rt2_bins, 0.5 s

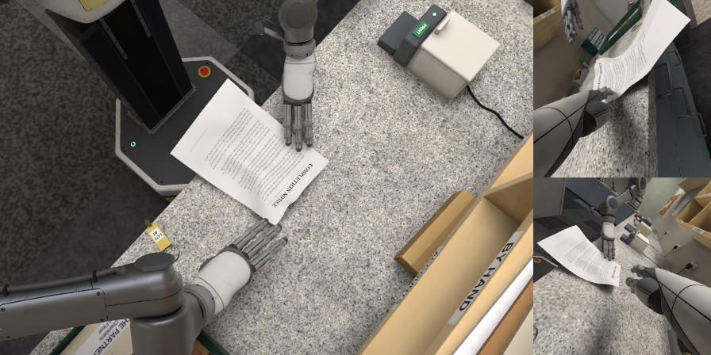R 554 -268 139, 0 0 -100, 9 100 0, 39, tips 31 105 101, 29 155 104, 5 165 110, -19 156 106. L 411 117 -15, 17 10 -98, -59 81 -2, 39, tips 31 -105 100, 29 -155 104, 5 -166 110, -19 -156 106. Camera 623 -233 953, -15 17 -97, 75 66 -1

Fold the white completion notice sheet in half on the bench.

0 128 128 128 128 128 128 142 121 92 151 122 113 142 127 85 144 130 102 142 128 128 128 128 128 128 160 128 128 128 128 128 128 128 128 128 128 128 128
